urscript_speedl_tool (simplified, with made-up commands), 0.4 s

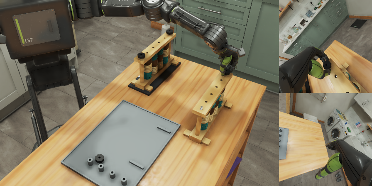R -439 597 609, 0 100 0, 34 0 -94, 96, tips 15 -12 123, 21 106 124, 4 106 125, -13 107 122, -28 104 102. L 339 756 990, -1 100 0, -74 0 -67, 27, tips 15 -25 124, 24 -66 126, 7 -67 125, -10 -40 65, -21 -39 59. Base. Camera 938, -1 66 75, 100 2 0

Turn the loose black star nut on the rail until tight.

right: speedl(in_tool([0.001, -0.002, -0.001, 0.00, 0.00, 0.00]), a=5)
right: rq_move(0)
right: set_thumb([0.000, 0.000, 0.000])
right: set_index([0.000, 0.000, 0.000])
right: set_middle([0.000, 0.000, 0.000])
right: set_ring([0.000, 0.000, 0.000])
right: set_little([0.000, 0.000, 0.000])
left: speedl(in_tool([-0.001, 0.001, 0.001, 0.03, 0.00, 1.56]), a=5)
left: rq_move(228)
left: set_thumb([0.000, -0.012, -0.004])
left: set_index([-0.003, 0.007, -0.004])
left: set_middle([-0.003, 0.007, -0.003])
left: set_ring([0.000, 0.000, -0.006])
left: set_little([0.001, 0.000, -0.004])
set_base([0.000, 0.000, 0.000])
